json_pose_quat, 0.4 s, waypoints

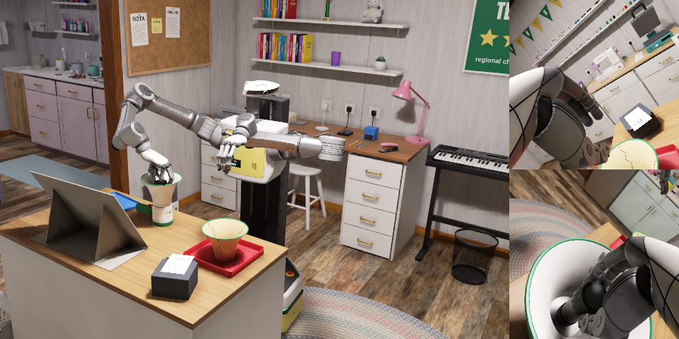R 614 -109 174, 0 0 -100, -17 98 0, 34, tips 14 25 133, 29 74 135, 7 75 134, -11 47 60. L 623 189 299, 49 8 -87, -85 -15 -50, 32, tips 15 -26 134, 25 -75 135, 7 -75 135, -11 -76 131. Base. Camera 2044 1039 881, -84 -43 -33, -46 88 3
{"right": {"position": [0.614, -0.109, 0.174], "rotation": [0.001, -0.087, 0.996, 0.001], "gripper": 0.034, "thumb": [0.014, 0.025, 0.133], "index": [0.029, 0.074, 0.135], "middle": [0.007, 0.075, 0.134], "ring": [-0.011, 0.047, 0.060]}, "left": {"position": [0.623, 0.189, 0.299], "rotation": [0.197, -0.739, 0.622, -0.167], "gripper": 0.032, "thumb": [0.015, -0.026, 0.134], "index": [0.025, -0.075, 0.135], "middle": [0.007, -0.075, 0.135], "ring": [-0.011, -0.076, 0.131]}, "base": [0.000, 0.000, 0.000]}

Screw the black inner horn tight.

{"right": {"position": [0.616, -0.110, 0.171], "rotation": [-0.001, -0.074, 0.997, 0.003], "gripper": 0.021, "thumb": [0.014, 0.024, 0.133], "index": [0.029, 0.075, 0.134], "middle": [0.007, 0.075, 0.133], "ring": [-0.011, 0.046, 0.060]}, "left": {"position": [0.625, 0.189, 0.298], "rotation": [0.197, -0.739, 0.622, -0.166], "gripper": 0.033, "thumb": [0.014, -0.026, 0.134]}}
